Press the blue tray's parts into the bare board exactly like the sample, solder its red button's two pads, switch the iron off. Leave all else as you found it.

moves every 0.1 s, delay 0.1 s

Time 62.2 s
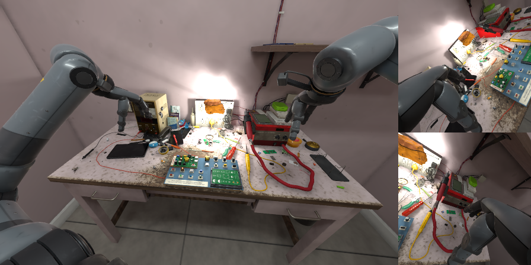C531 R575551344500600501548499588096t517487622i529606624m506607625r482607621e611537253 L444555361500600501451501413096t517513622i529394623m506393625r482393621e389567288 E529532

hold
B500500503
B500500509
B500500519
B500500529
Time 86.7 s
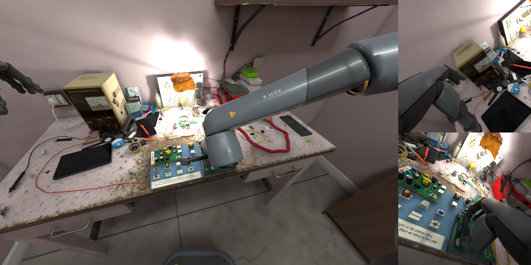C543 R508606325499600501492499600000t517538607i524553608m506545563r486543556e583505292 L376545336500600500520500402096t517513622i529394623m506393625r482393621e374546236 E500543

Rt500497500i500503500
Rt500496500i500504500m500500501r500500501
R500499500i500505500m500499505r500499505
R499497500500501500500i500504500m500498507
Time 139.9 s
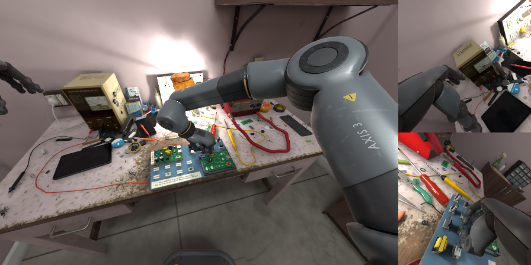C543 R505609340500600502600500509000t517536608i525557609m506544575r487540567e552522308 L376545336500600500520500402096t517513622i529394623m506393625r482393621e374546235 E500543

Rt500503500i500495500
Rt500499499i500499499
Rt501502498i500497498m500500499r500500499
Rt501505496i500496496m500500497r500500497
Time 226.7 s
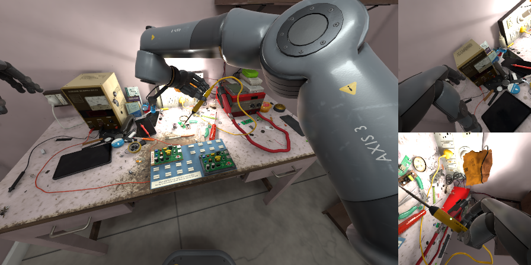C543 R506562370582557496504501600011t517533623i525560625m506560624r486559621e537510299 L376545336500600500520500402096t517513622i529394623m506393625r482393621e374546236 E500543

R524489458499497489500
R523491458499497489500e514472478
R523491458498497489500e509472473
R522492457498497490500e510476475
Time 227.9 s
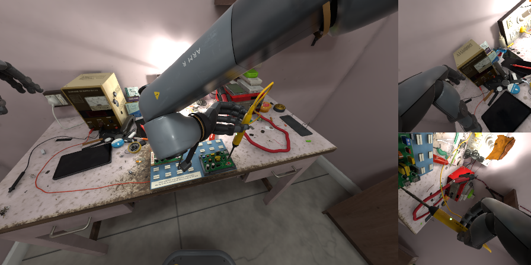C543 R532560324598520509490505599011t517533623i525560625m506560624r486559621e547485278 L376545336500600500520500402096t517513622i529394623m506393625r482393621e374546235 E500543

hold
hold
hold
R499501500
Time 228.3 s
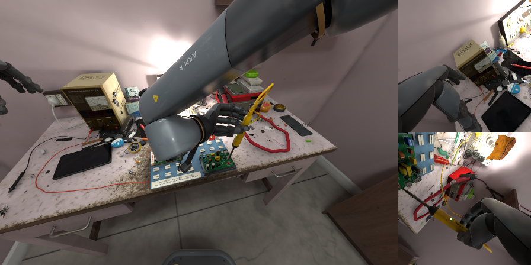C543 R532561324598520509490505599011t517533623i525560625m506560624r486559621e546485277 L376545336500600500520500402096t517513622i529394623m506393625r482393621e374546235 E500543

R499502500501500500500
R500504500
R500506500
R500506500
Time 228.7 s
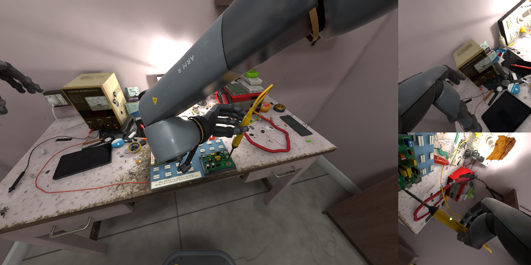C543 R531562324598520509490504599011t517533623i525560625m506560624r486559621e545485278 L376545336500600500520500402096t517513622i529394623m506393625r482393621e374546236 E500543

R500504500
R500503499
R500502499
R500501500
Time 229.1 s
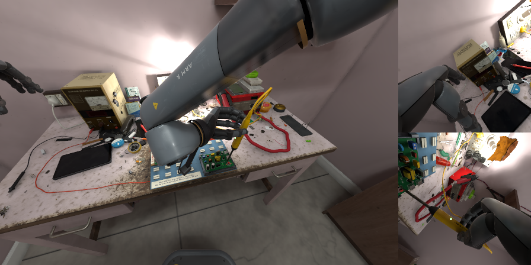C543 R531564324598520509490504599011t517533623i525560625m506560624r486559621e544486279 L376545336500600500520500402096t517513622i529394623m506393625r482393621e374546235 E500543

hold
hold
hold
hold
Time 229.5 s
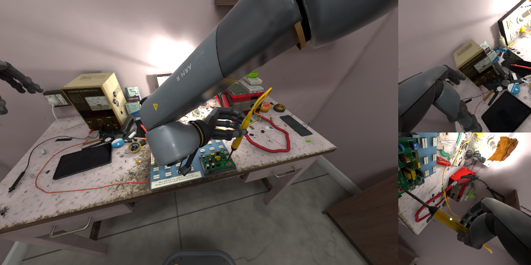C543 R531564324598520509490504599011t516532623i525560625m506560624r486559621e544486279 L376545336500600500520500402096t517513622i529394623m506393625r482393621e374546236 E500543

hold
hold
hold
hold
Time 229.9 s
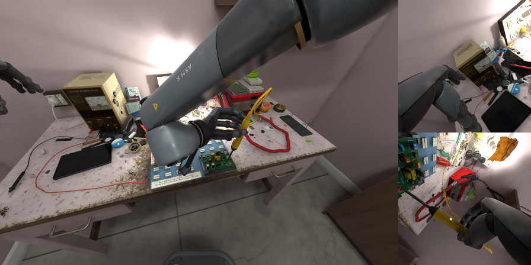C543 R531564324598520509490504599011t516533623i525560625m506560624r486559621e544486279 L376545336500600500520500402096t517513622i529394623m506393625r482393621e374546236 E500543

hold
hold
hold
hold
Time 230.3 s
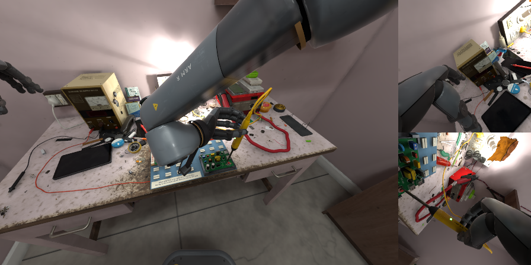C543 R531564324598520509490504599011t516533623i525560625m506560624r486559621e544486279 L376545336500600500520500402096t517513622i529394623m506393625r482393621e374546236 E500543

R500498500
R500495500
R500492500
R501492499
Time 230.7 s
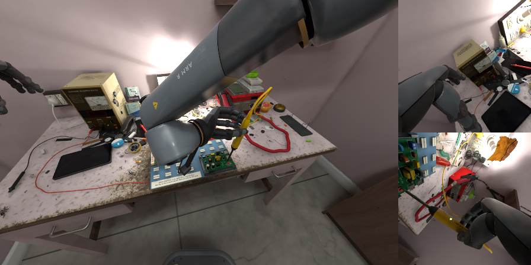C543 R531563324598520509490504599011t516533623i525560625m506560624r486559621e545485278 L376545336500600500520500402096t517513622i529394623m506393625r482393621e374546235 E500543

R501494499
R500496500
hold
Rt505533485m500489495
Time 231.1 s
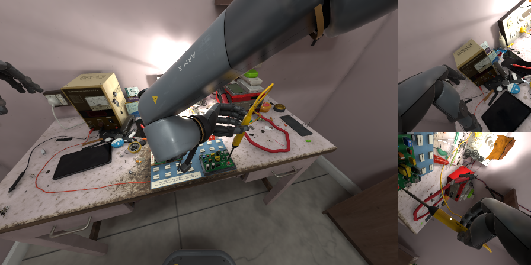C543 R531560324598520509490504599011t516533623i525560625m506560624r486559621e546485277 L376545336500600500520500402096t517513622i529394623m506393625r482393621e374546236 E500543

hold
hold
R499493503
R496486508500501502500
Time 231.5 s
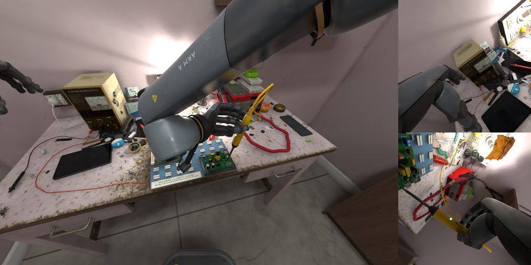C543 R531560324598520509490504599011t517532623i525560625m506560624r486559621e546485277 L376545336500600500520500402096t517513622i529394623m506393625r482393621e374546236 E500543

R491484520501502505500
R486486532501503508500
R481494541500504510500
R478502547500504511500
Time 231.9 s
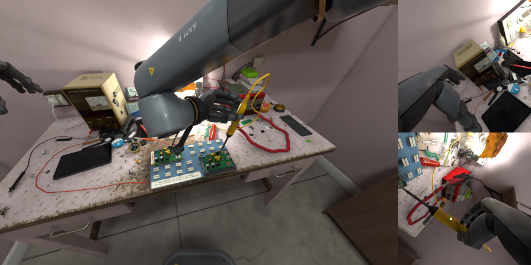C543 R527554333596527506493503600011t517532623i525560625m506560624r486559621e548485278 L376545336500600500520500402096t517513622i529394623m506393625r482393621e374546236 E500543

R477507549501504512500
R478508548502504512500
R477509547502504512500
R477511547501504512500
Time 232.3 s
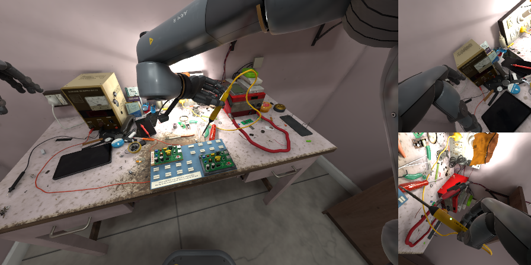C543 R516557356589546498501501600011t517532623i525560625m506560624r486559621e540498291 L376545336500600500520500402096t517513622i529394623m506393625r482393621e374546235 E500543

R477516545501503511500
R478522542501503511500
R480525536501503510500
R484526529501502508500
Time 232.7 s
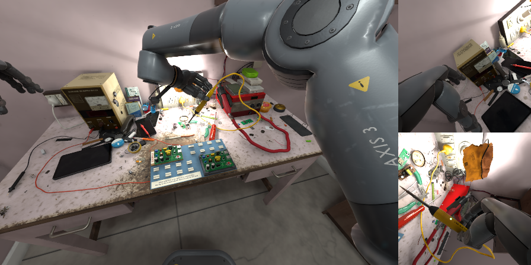C543 R506564373581559494507502600011t517532623i525560625m506560624r486559621e533510298 L376545336500600500520500402096t517513622i529394623m506393625r482393621e374546235 E500543

R488521520501501505500
R492513512501500503500
R496506506501500502500
hold
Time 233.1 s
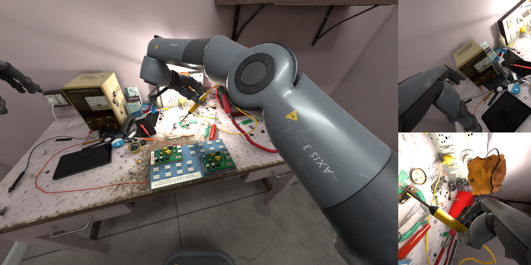C543 R501573382575565491510502600011t517532623i525560625m506560624r486558621e526523302 L376545336500600500520500402096t517513622i529394623m506393625r482393621e374546235 E500543

hold
hold
R499504500500499500500
R497508500
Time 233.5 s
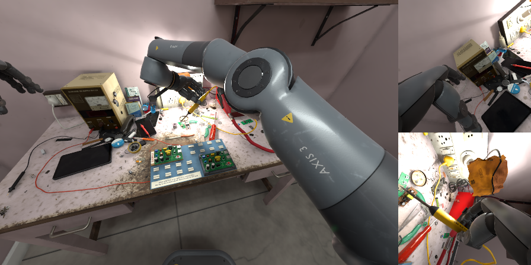C543 R500574383575566492510501600011t517532623i525560625m506560624r486558621e526524302 L376545336500600500520500402096t517513622i529394623m506393625r482393621e374546236 E500543

R494512501499499500500
R492513502499499501500
R493508501
R496503500
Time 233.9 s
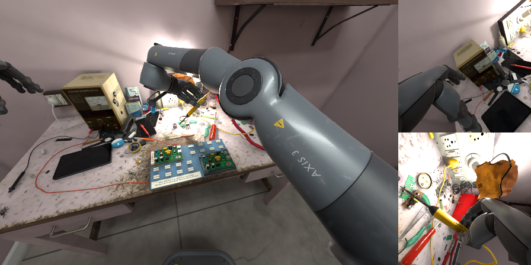C543 R498578383574566492509503600011t517532623i525560625m506560624r486558621e524527302 L376545336500600500520500402096t517513622i529394623m506393625r482393621e374546235 E500543

hold
R500500500
R499500500
hold
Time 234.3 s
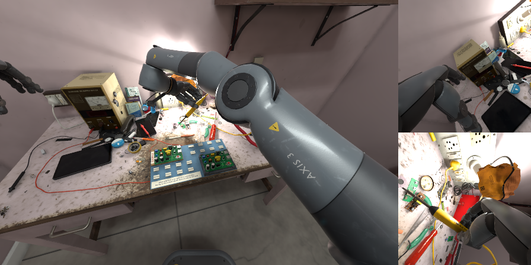C543 R497579383574567492508503600011t517532623i525560625m506560624r486558621e523529302 L376545336500600500520500402096t517513622i529394623m506393625r482393621e374546236 E500543

hold
hold
hold
R500499500
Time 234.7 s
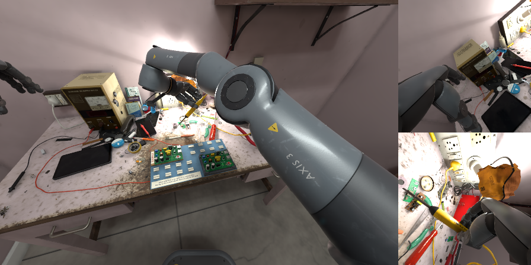C543 R497579383574567492508503600011t517532623i525560625m506559624r486558621e523529302 L376545336500600500520500402096t517513622i529394623m506393625r482393621e374546236 E500543

R504497500
R509492498
R513483492500499499500
R515474484499498498500
